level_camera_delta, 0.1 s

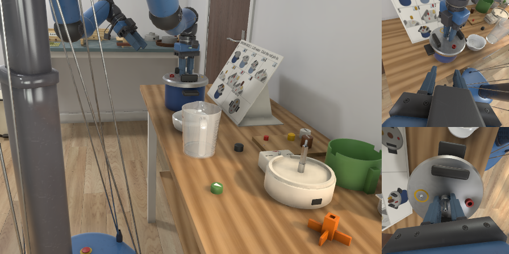R -3 339 1439, 0 100 0, -86 0 -52, 25. L -202 251 1520, 69 67 -28, -38 1 -93, 42. Base. Camera 488, 2 37 93, 100 -5 0

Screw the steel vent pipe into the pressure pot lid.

R499500501501540499475 L500500500 B500500500
